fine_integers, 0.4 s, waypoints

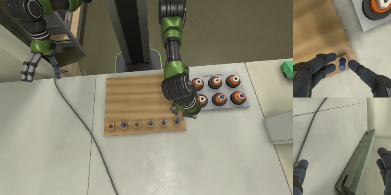R 460 -317 255, 82 -21 -53, 51 -13 85, 126, tips 0 -75 146, 12 74 147, -12 74 147. L 613 233 94, -4 -5 -100, 51 86 -6, 21, tips 0 20 146, 12 -19 147, -12 -19 146. Base. Camera 771 99 742, -36 -3 -93, 7 100 -6
45992,-31681,25514,17606,13629,7626,12610,0,-7487,14558,1152,7370,14671,-1151,7370,14671,61261,23270,9406,-8235,-30075,836,2142,0,1987,14553,1152,-1852,14683,-1152,-1877,14627,0,0,0

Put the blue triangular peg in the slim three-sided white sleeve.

45997,-31700,25503,17609,13635,7634,12610,0,-7483,14560,1151,7360,14675,-1152,7360,14675,63923,15308,8907,-9799,-29661,769,2119,0,1970,14581,1151,-1864,14678,-1152,-1890,14622,-1,2,2
